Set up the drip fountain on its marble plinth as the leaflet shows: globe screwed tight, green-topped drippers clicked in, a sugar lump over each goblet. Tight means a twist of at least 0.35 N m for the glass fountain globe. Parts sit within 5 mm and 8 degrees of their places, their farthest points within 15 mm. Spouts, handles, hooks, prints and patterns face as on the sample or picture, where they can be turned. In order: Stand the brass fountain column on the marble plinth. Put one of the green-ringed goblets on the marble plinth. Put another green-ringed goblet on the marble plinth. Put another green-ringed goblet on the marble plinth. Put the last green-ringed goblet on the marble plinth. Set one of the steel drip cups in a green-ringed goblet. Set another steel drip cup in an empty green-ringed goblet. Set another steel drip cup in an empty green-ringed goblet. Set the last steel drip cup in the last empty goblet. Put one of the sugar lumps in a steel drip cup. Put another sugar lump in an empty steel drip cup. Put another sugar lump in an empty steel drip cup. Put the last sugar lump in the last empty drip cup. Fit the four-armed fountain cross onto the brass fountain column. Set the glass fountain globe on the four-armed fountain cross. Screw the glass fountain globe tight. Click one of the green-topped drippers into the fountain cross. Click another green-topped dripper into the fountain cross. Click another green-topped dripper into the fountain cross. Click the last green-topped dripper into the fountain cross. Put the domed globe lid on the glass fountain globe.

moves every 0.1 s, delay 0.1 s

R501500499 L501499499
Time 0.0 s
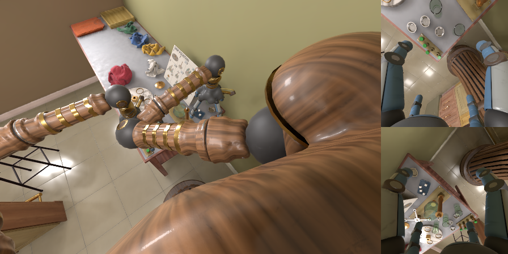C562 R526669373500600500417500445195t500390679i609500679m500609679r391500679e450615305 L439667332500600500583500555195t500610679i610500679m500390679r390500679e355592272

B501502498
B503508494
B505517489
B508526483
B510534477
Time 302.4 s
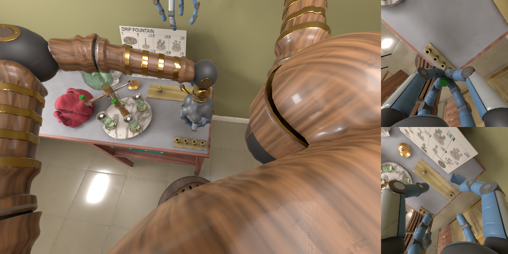C562 R487586437500600500598500480108t500436678i564500679m500564678r436500679e574529380 L501644335492599494514507599012t500516678i515500678m500484678r483500678e407545316

L461475523
L460475524
L460476524500499500500
L460477524
L460477524
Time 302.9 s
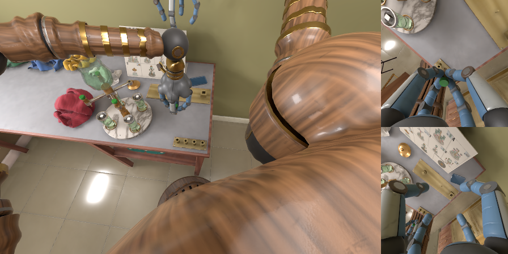C562 R487586437500600500598500480108t500436678i564500679m500564678r436500679e574529380 L480630349492600494513507599012t500516678i515500678m500484678r483500678e392538308

L459478524500500501500
L459478524
L459479524
L459480524
L458480524
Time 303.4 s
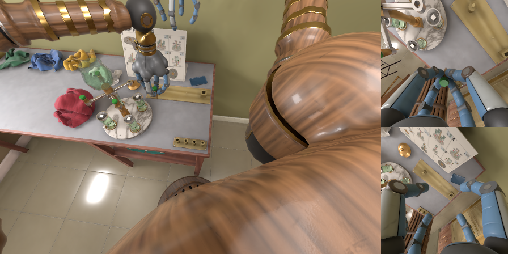C562 R487586437500600500598500480108t500436678i564500679m500564678r436500679e574529380 L457618364492599493513508599012t500516678i515500678m500484678r483500678e383534301

L458481524
L457483525500499501500
L458485525
L461491522
L467498519
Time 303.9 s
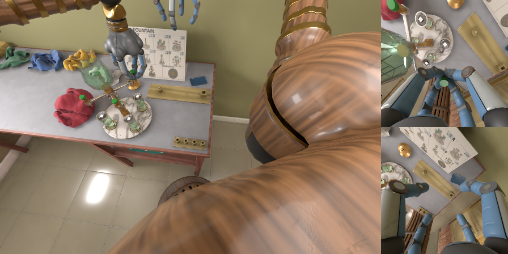C562 R487586437500600500598500480108t500436678i564500679m500564678r436500679e575529380 L434609378492599493512508599012t500516678i515500678m500484678r483500678e379532298

L478506512
L489510505
L497508500
L500502498
hold
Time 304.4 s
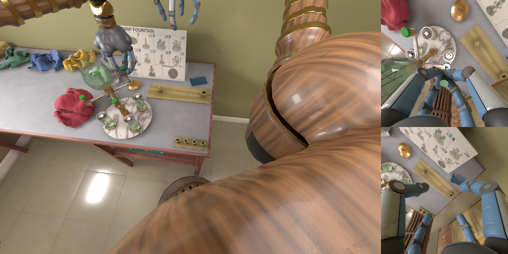C562 R487586436500600500598500480108t500436678i564500679m500564678r436500679e575529380 L426613383491599493512508599012t500516678i515500678m500484678r483500678e379535298

hold
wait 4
Lt499472480i461501468r541499467
hold
hold
L500500499501500499500
